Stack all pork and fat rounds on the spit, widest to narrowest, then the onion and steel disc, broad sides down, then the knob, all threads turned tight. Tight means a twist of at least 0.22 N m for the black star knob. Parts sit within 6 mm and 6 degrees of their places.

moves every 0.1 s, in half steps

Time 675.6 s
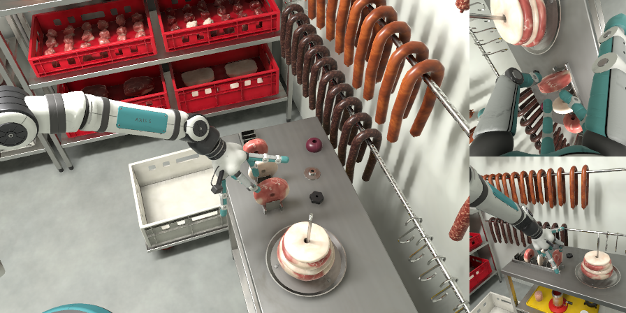C550 R497752435556583494473526593044t500470647i611464631m518524647r482524647l388463629e380651403

R499504525530508510500
R502506521526508509500
R504508516523506508500
R504508509517504505500
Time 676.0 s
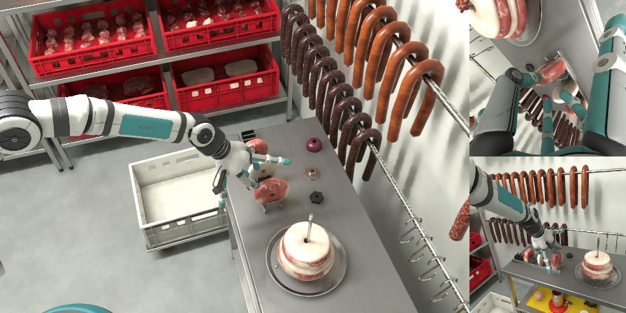C550 R498754440550586507477505597044t500470647i611464631m518524647r482524647l388463629e382653401

R501506502512502503500
R500502500
hold
hold
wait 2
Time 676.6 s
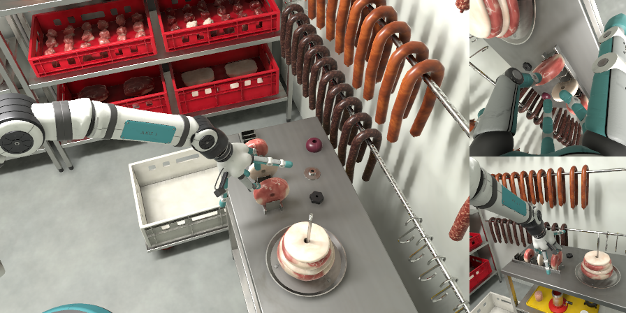C550 R498755441549587511478500598044t500470647i611464631m518524647r482524647l388463629e383653401

R509516498t500499500m500501500r500501500
R519534499
R523542500
R522538502
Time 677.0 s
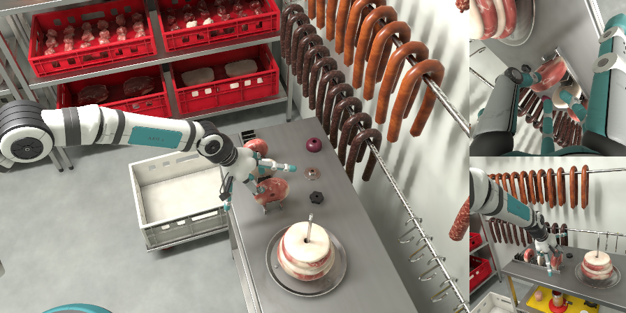C550 R502761441549587511478500597046t500469647i611464631m518525647r482525647l388463629e386660401

R518532503
R513526504
R506514502
R501504498
